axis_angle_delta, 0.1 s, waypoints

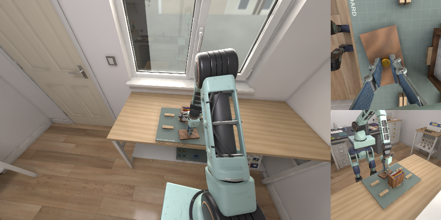R 490 63 58, 0 0 -100, 95 30 0, 20. Base. Camera -1 151 767, 69 14 -71, 19 -98 0

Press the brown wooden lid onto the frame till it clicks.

position: 0.0 0.0 0.9; rotation: 0.17 -0.44 -0.88 0.5; gripper: 0.0
base: 0.0 0.0 0.0
